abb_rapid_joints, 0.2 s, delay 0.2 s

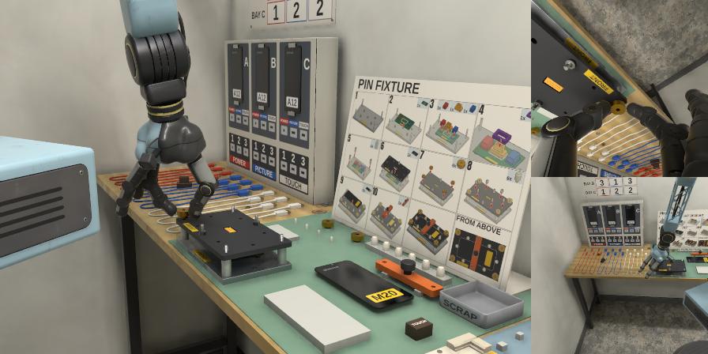R joints -13 31 0 135 -44 -1 -47, 568 125 75, 25 8 -96, -26 97 1, 24, tips 0 -25 176, 30 106 171, 0 22 178, -30 106 170. Torso joints 515. Base. Camera -135 -482 350, 83 50 -23, 52 -85 0
MoveAbsJ [-12.8,31.1,0.5,134.6,-44.4,-1.4,-47.3], vmax, fine, tool0;
g_MoveTo 23.7;
Set_thumb [0.0,-25.5,175.5];
Set_index [30.3,105.7,170.7];
Set_middle [0.0,21.5,177.5];
Set_ring [-30.3,105.8,170.4];
Set_torso [515.2];
Set_base [0.0,0.0,0.0];

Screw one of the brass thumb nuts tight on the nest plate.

MoveAbsJ [2.9,32.8,16.6,132.6,-45.6,5.4,-49.8], vmax, fine, tool0;
g_MoveTo 22.6;
Set_thumb [0.0,-24.6,175.3];
Set_index [30.3,105.3,170.7];
Set_middle [0.0,21.1,177.4];
Set_ring [-30.3,105.7,170.2];
